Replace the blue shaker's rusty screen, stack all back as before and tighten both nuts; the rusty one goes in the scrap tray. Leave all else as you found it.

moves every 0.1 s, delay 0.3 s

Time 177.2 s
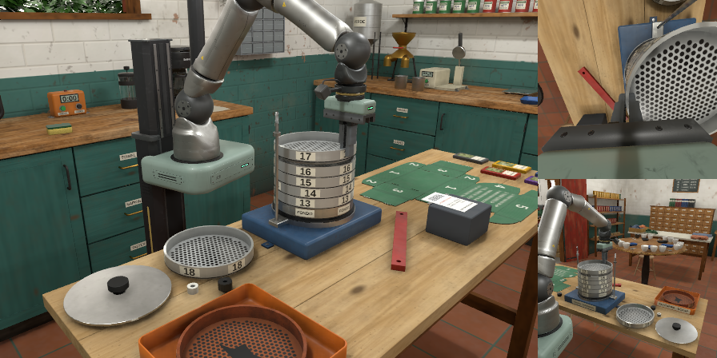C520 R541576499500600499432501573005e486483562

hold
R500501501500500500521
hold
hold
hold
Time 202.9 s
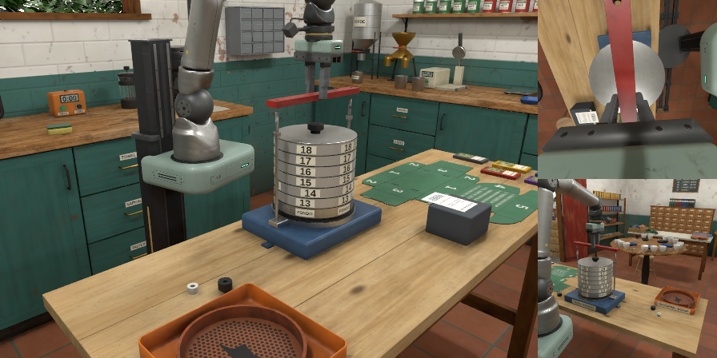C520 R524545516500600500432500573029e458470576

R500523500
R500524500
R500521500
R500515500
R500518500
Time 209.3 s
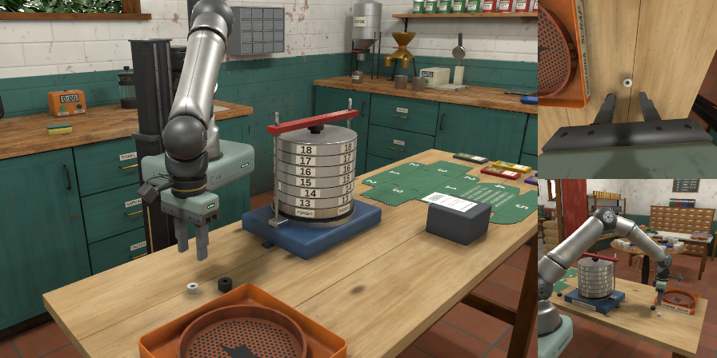C520 R458612442500600500420500560042e464502518

hold
R500500500
hold
R500501500
R499508500
R498515500
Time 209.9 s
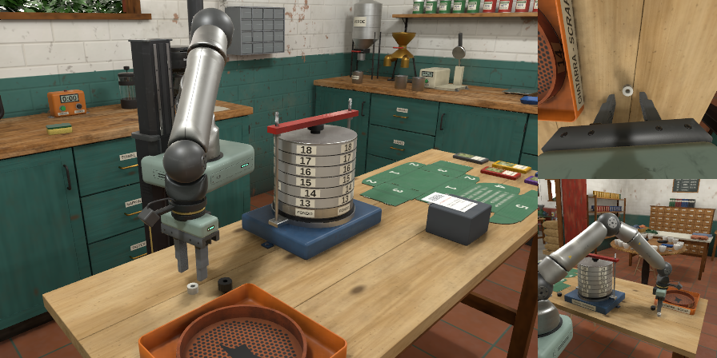C520 R458620441500600500420500560042e464508514

R499519499
R500519500
R500513500
R500504500500500500460
R500500500500500500460
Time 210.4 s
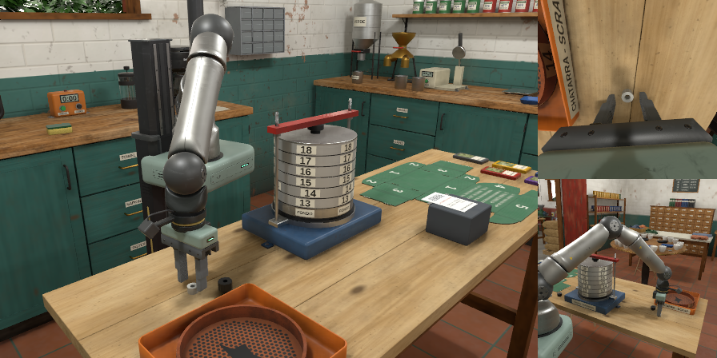C520 R458627441500600500420500560042e464511512

R500500500500500500463
hold
R500499500
R500493500
R500485500
R501471501
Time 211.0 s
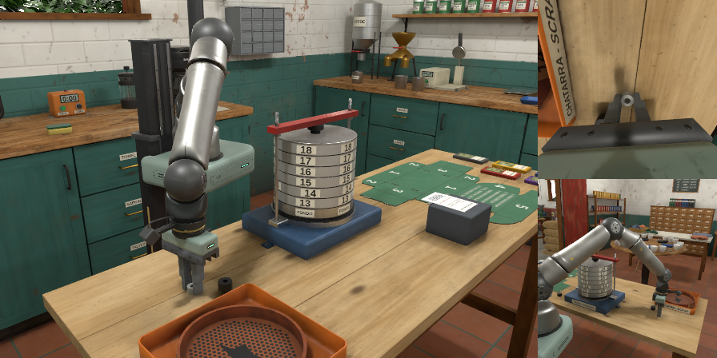C520 R458629441500600500420500560020e464512511

R503458503500499500500
R505447507500497500500
R509441511500495500500
R512440515500494500500
R515443519501493500500
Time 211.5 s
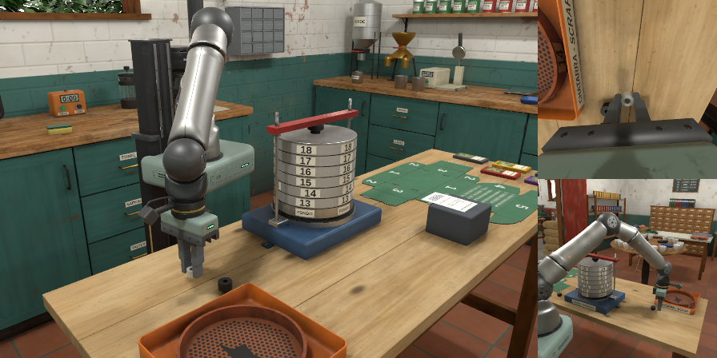C520 R458616442500600500419500559020e464505515

R518445523501491500500
R521447526500489500500
R523450529500488500500
R525453531501487500500
R528455533501486500500
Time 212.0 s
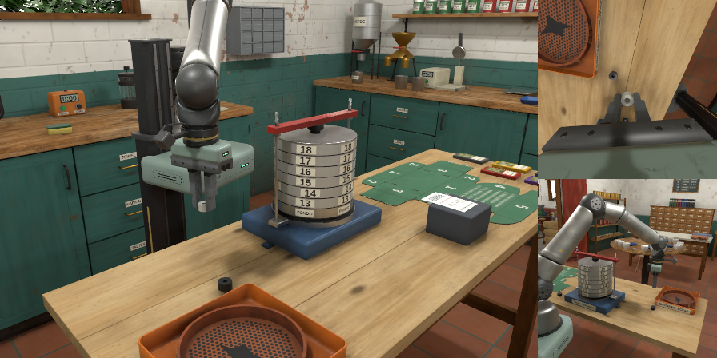C520 R465584451500600500413500549020e463488533

R529458536501485500500
R530461538500484500500
R532464539500483500500
R533468541501483500500
R533474540501483500500
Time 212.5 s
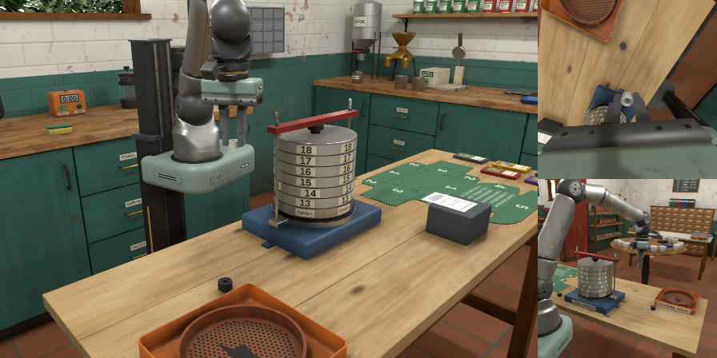C520 R480558469500600500403500524020e459476554

R527483534500486500500
R521492526500489500500
R512503515501494500500
R505510506501498500500
R501508501
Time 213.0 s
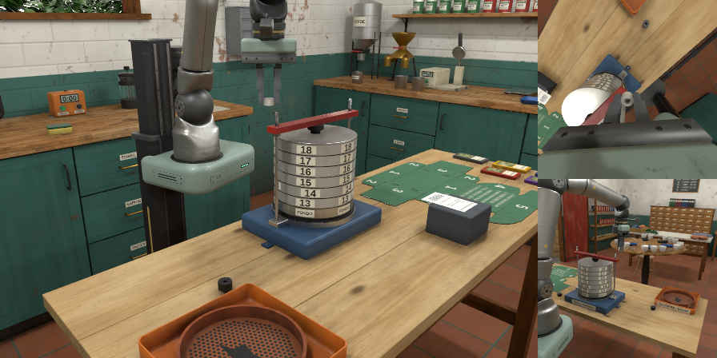C520 R497543490500600499400500494020e454470569

hold
R500500500
hold
R500501500
R500504500
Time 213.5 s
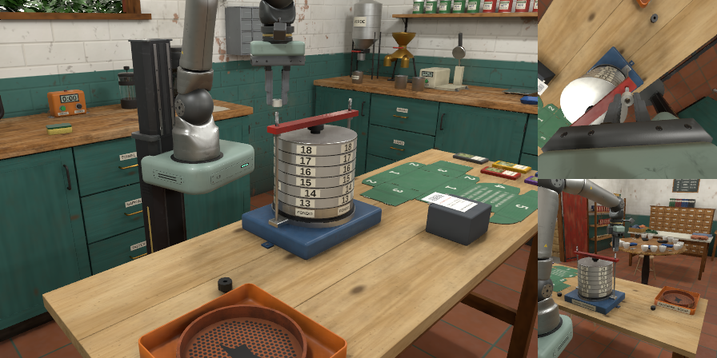C520 R500545494500600500401500488020e454470570

R500508500
R500512500
R500515499
R500516500
R500516500
R500513500
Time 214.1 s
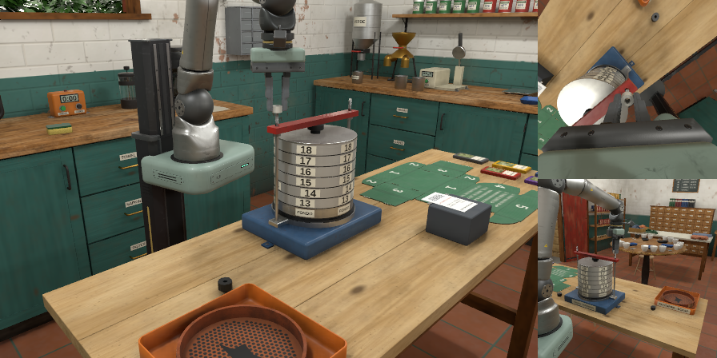C520 R500549494500600500401500488020e455470569

R500509500
R500505500
hold
hold
hold
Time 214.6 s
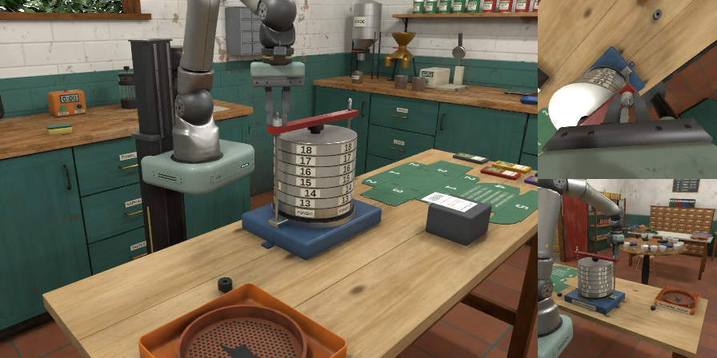C520 R500556494500600500401500488020e456471568

R500500500500500500521
hold
hold
hold
R500499500
R500492500
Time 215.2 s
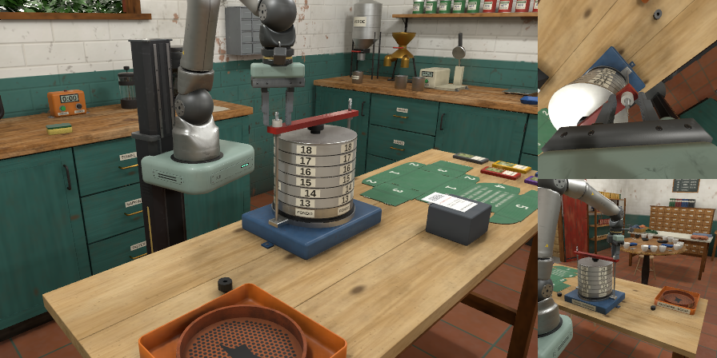C520 R500556494500600500401500488041e456471568

R500483500
R500474501
R502470503
R509480515500498500500
R518493529500497500500
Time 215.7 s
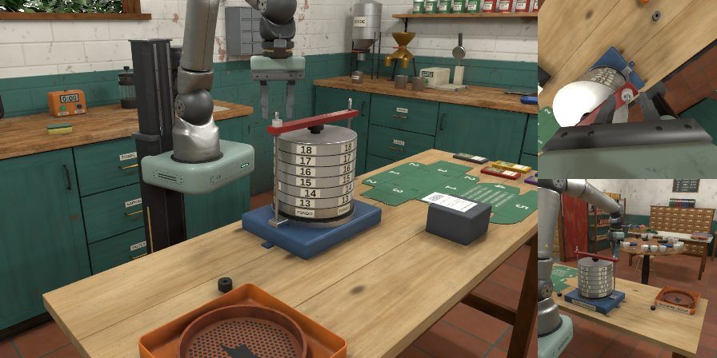C520 R500551494500600500401500488041e455470569

R527502543500496500500
R532507552500496500500
R534511557500496500500
R535514557500495500500
R535517556500495500500
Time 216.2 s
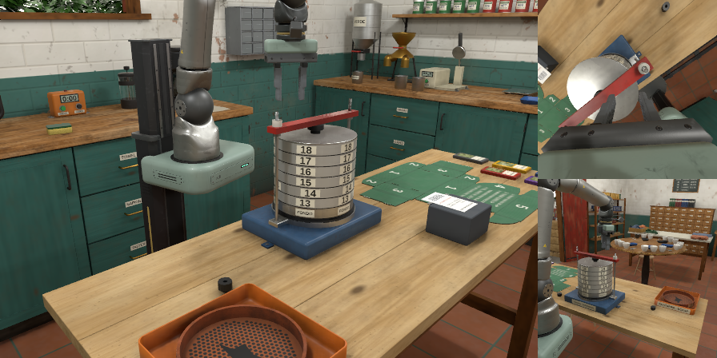C520 R510545509500600500401500483041e452469575

R534520556500496500500
R533523555501496500500
R533525553501495500500
R532530551500495500500
R531534550500496499500
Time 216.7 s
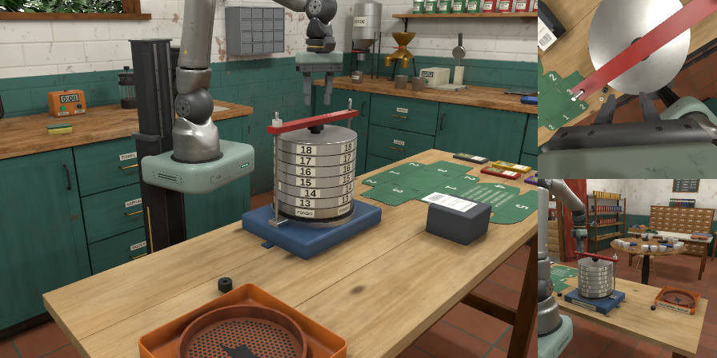C520 R529554540500600499403499475041e452468581

R529538547501496499500
R527543544501496500500
R524550539500497500500
R520555533500497499500
R515560525
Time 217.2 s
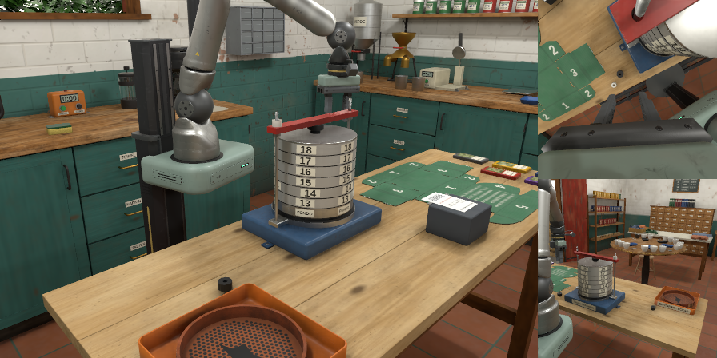C520 R546573568500600500406500467041e465471580

R511562517500499499500
R506560509500499500500
R502554503
R500539500
R500523499500500499500
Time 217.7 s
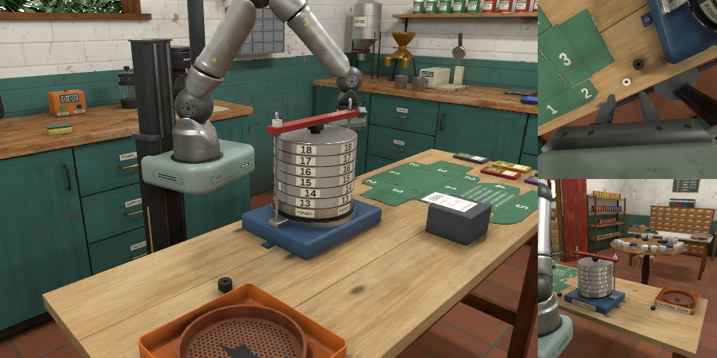C520 R555605582500600500407500463041e489481581

R500510499
hold
hold
hold
R499508500
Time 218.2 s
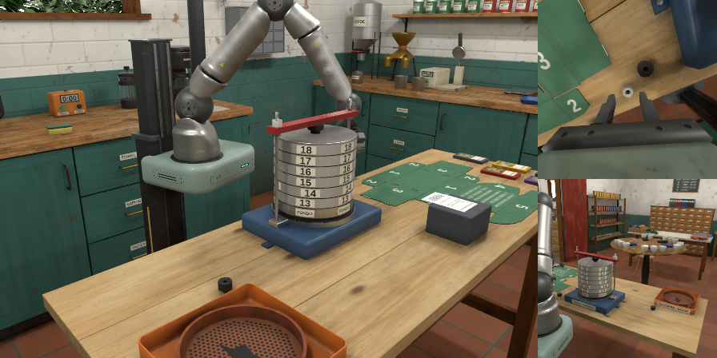C520 R555620583500600500407500463041e500490580

R499516501
R500519501
R500518500
R500512500
R500504500500500500460
R500500500500500500460
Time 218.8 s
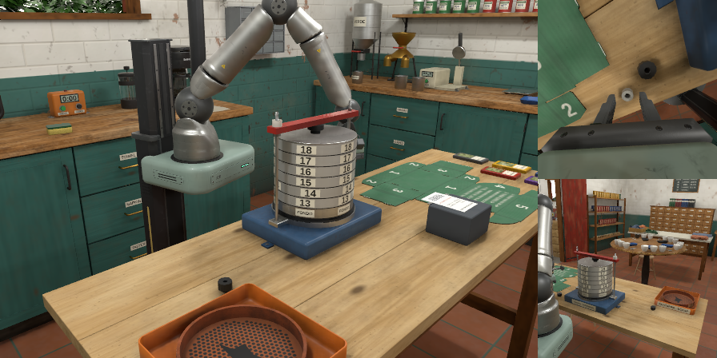C520 R555626583500600500407500463041e504493581

R500499500500500500461
hold
R499499500
R500494500
R500484500
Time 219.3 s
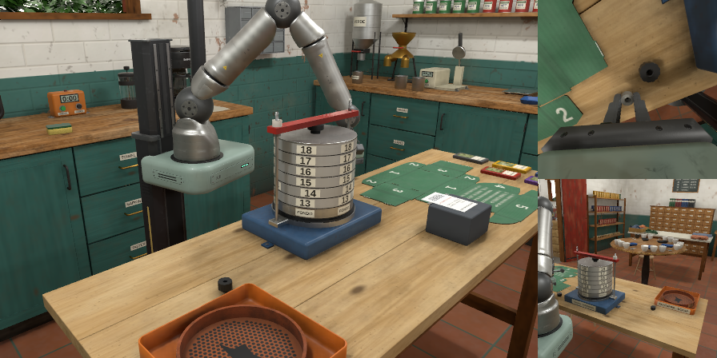C520 R555629583500600500407500463020e506494581

R500469500e481483496
R500456500
R500445499
R500439499
R500436496500498500500
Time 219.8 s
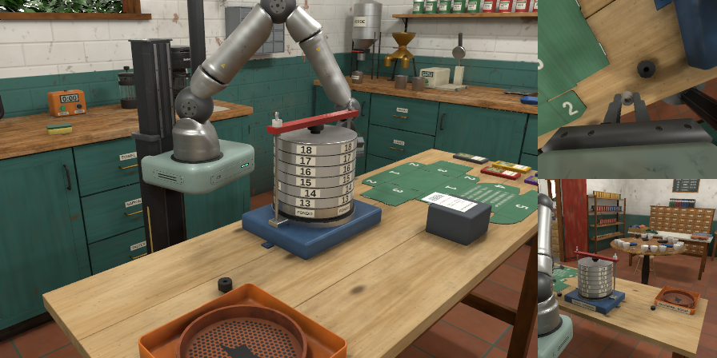C520 R555621583500600500407500463020e501490580

R499437493500495501500
R498438488500492501500
R498439483500489500500
R497441476500486500500
R496445470500482501500
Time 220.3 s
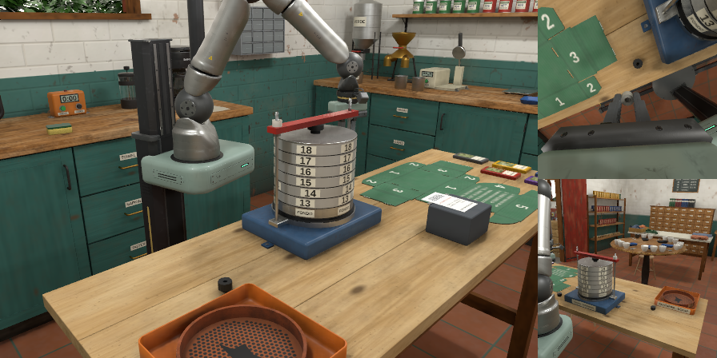C520 R555588581500600500409500459020e481477581

R495450463500477501500
R494455457500473500500
R493463451500470500500
R493472449500469501500
R494483453500471501500
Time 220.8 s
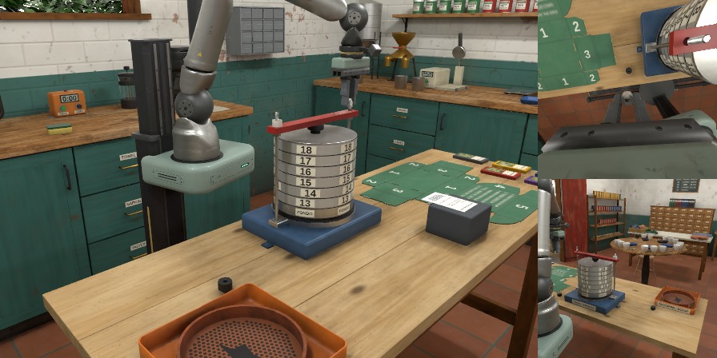C520 R553556567500600500426500433020e467471580

R495493462500477500500
R497502478500486500500
R499508491499493500500
R500507497
hold
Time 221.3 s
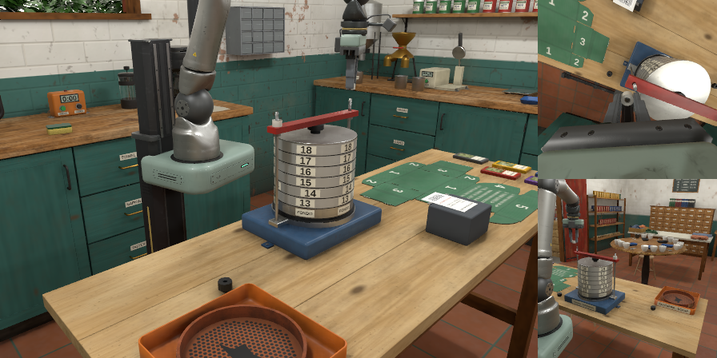C520 R549543542500600501470500405020e466472574

hold
hold
R501504501
R501508501
R500513500
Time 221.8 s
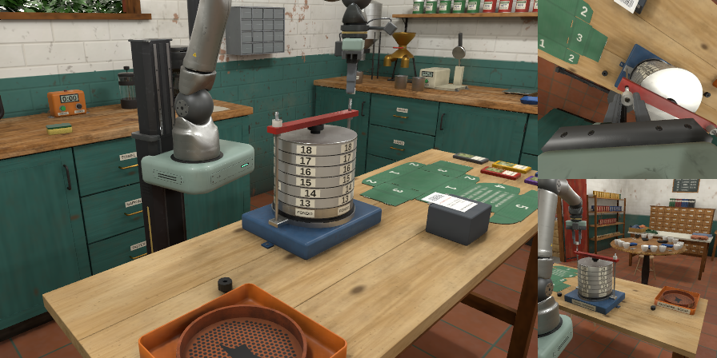C520 R549545539500600500476500403020e466472573

R500516500
R500517500
R500516500
R500512500
R500509500
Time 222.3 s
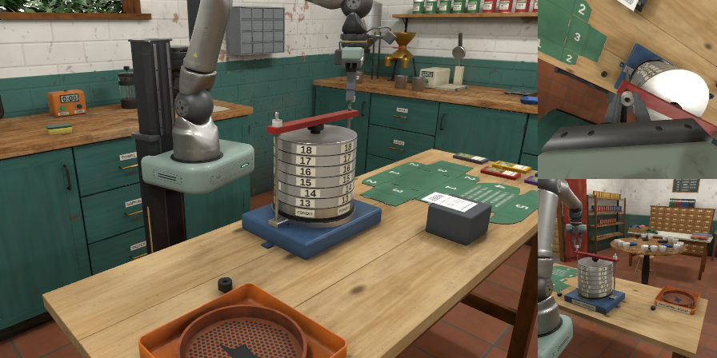C520 R549551539500600500475500403020e467472572

R501505500
hold
hold
R500501500500500500521
hold
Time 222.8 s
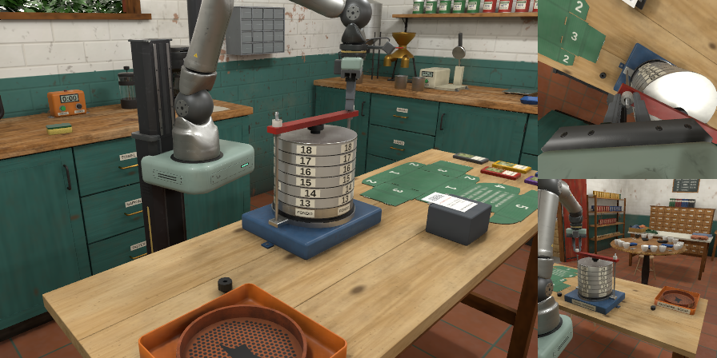C520 R549556539500600500475500403020e468473572

hold
hold
R500496500500500500504
R500489500
R500480500
R500471500
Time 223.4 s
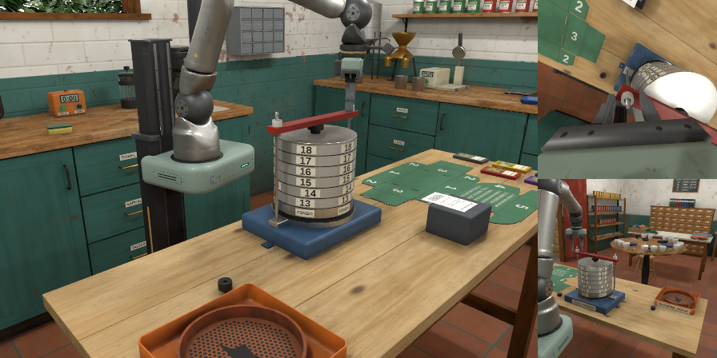C520 R549556539500600500475500403041e468473572

R501470505500494500500
R502478515501484500500
R502490525501474500500
R503499533500465500500
R503511537500460500500
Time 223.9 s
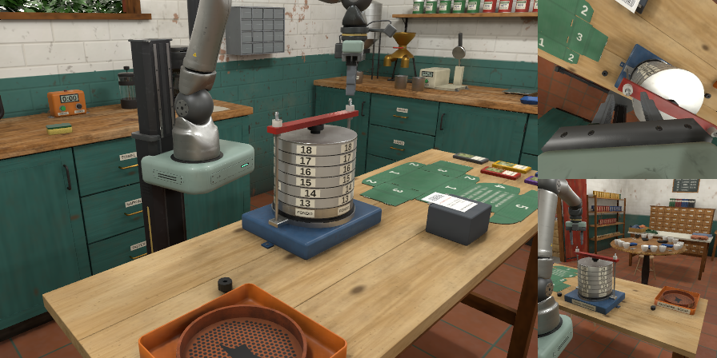C520 R549545540500600500479500402045e466472573

R503526538500459500500
R502539534500463500500
R502550529500470500500
R502558521500477500500
R501562514500484500500
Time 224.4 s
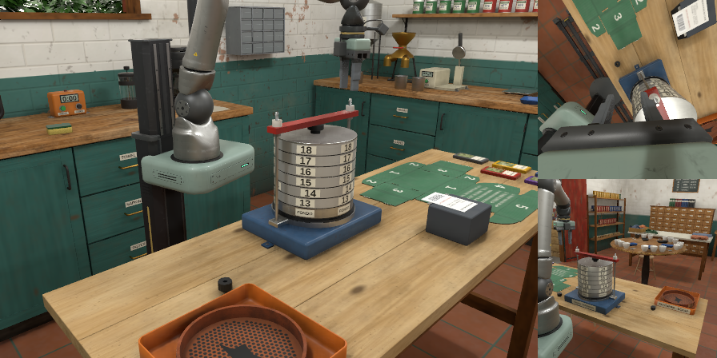C520 R550548558500600500543500410045e464471577

R500562509501491500500
R501562505501495499500
R501562502500498499500
R500563501
R500559500
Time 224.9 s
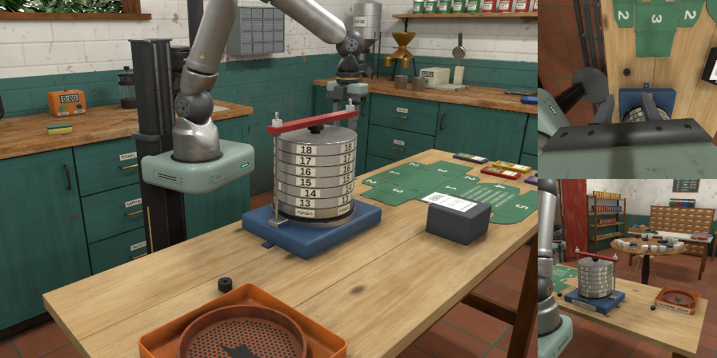C520 R551579568499600500575501433045e474475574

R499552500
R499540500
R500526500
R500514500
hold
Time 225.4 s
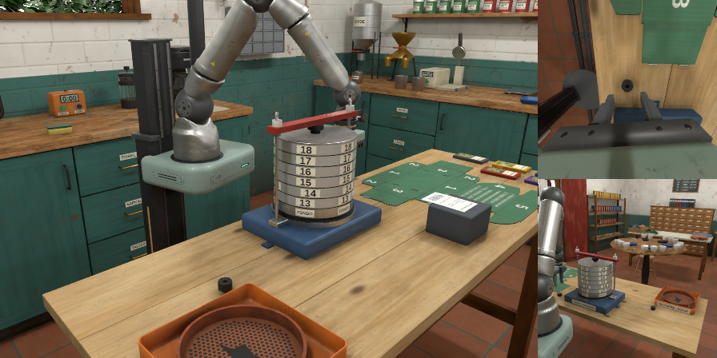C520 R551612569500600500576500435045e492485568

hold
hold
hold
R500508499
R500516498
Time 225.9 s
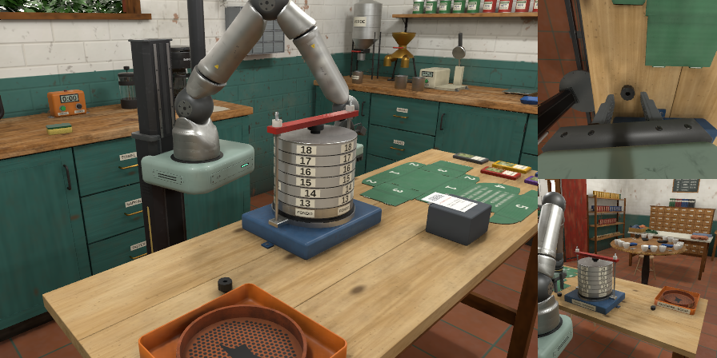C520 R551620569500600500576500435045e497489567

R500520499
R500519500
R500512500
R500503500500500500460
R500500500500500500460
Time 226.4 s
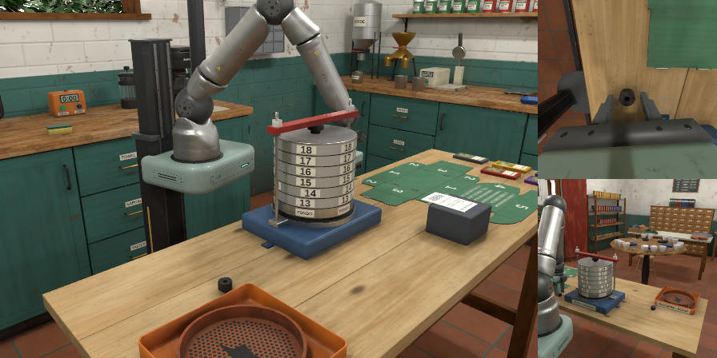C520 R551627569500600500576500435045e500492566

R500500500500500500474
hold
R500499500
R500492500
R500482500
R500467500
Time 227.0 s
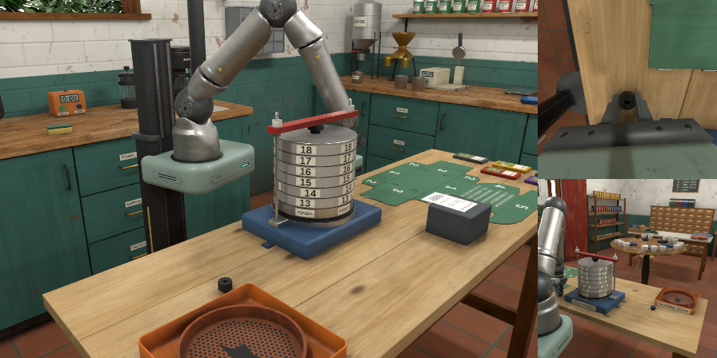C520 R551628569500600500576500435026e502494566

R500452500
R500440500
R500435500
R500433500
R500433499
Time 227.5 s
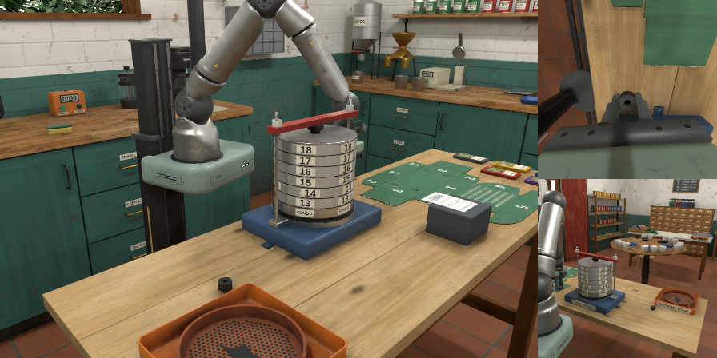C520 R551614569500600500576500435026e493486567

R500433496500497501500
R500434492500494501500
R499436484500488500500
R498439475500481500500
R498447463500473500500
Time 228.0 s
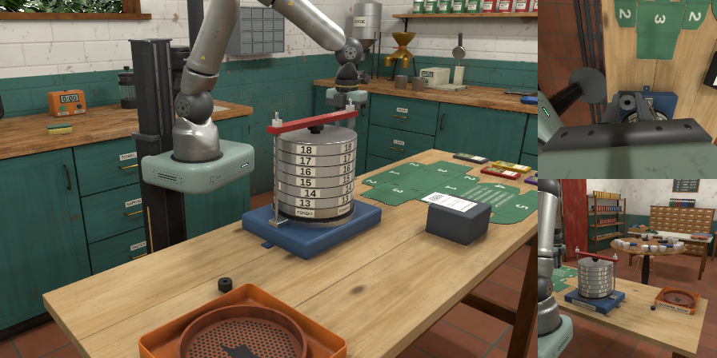C520 R551577568500600500577500436026e473474573

R497457454500467501500
R497473453500466501500
R497487458500470500500
R498500472500480500500
R499508486500490500500
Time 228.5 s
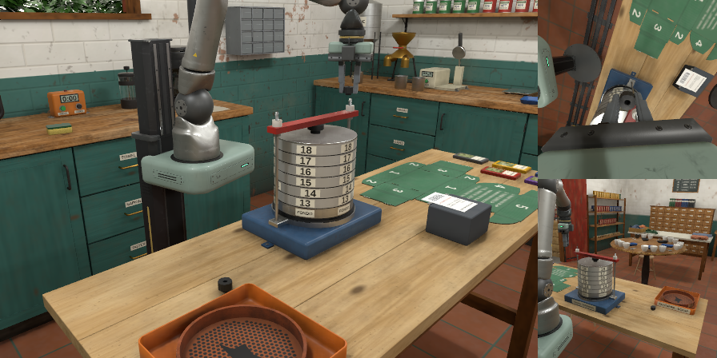C520 R550546552500600500596500473026e463471574

R500507495500496500500
hold
hold
hold
R500504501
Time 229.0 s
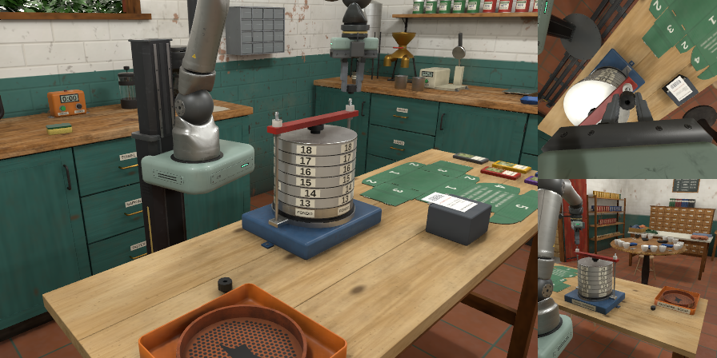C520 R549545539500600500600500505026e465472569

R500508501
R501512501
R501513500
R500511500
R500510500
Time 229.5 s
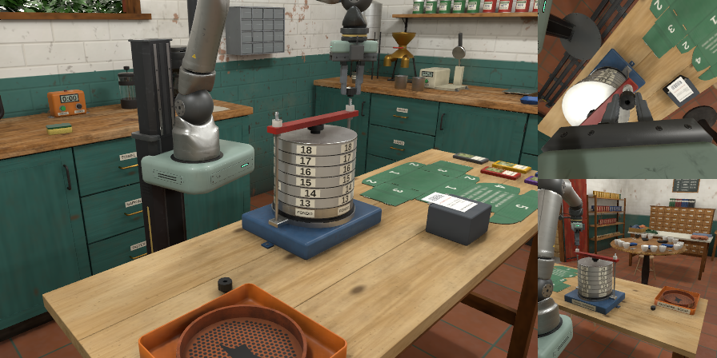C520 R549547539500600500600500505026e465472569

hold
hold
R500501501500524500500
R500502501500548500500
R500502501500556500500
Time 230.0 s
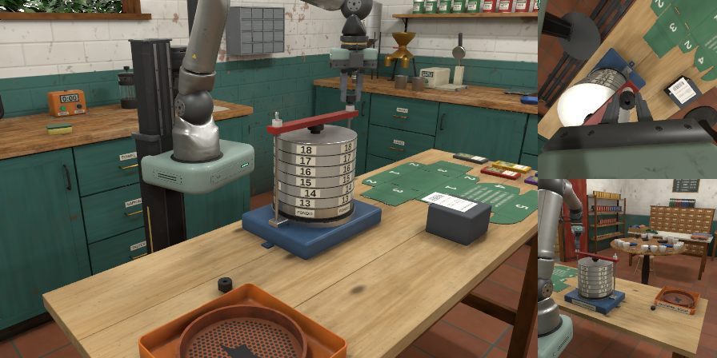C520 R549551539500600500600500505026e466473568

R500502501500557500500
R500502501500558500500
R500502501500558500500
R500502501500558500500
R500502501500558500500
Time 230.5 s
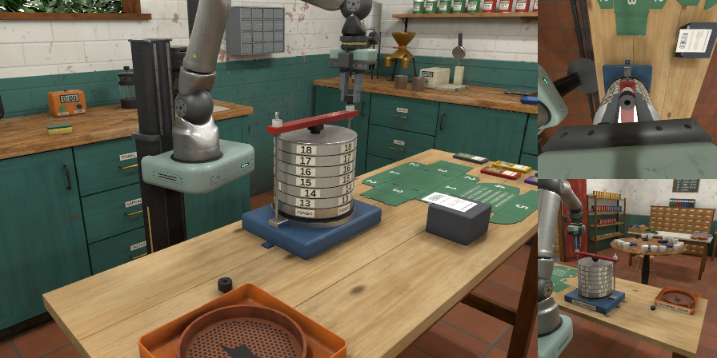C520 R549551539500600500567500426026e466473570

R501502501500557500500
R500502501500557500500
R500502501500558500500
R500502501500558501500
R500502500500558501500
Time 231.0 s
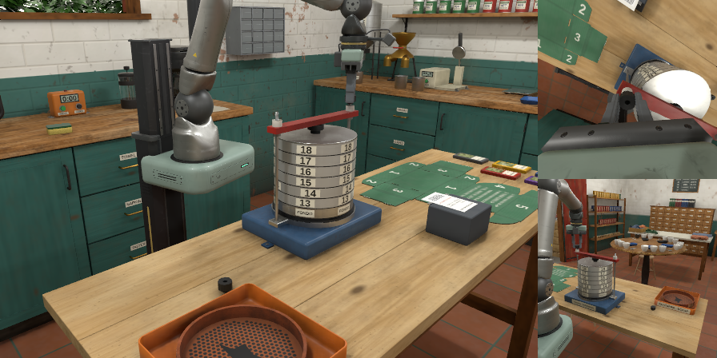C520 R549551539500600500465500406026e467472572

R500502500500558500500
R500502500500558500500
R500502501500558501500
R500502501500558500500
R500502500500557500500
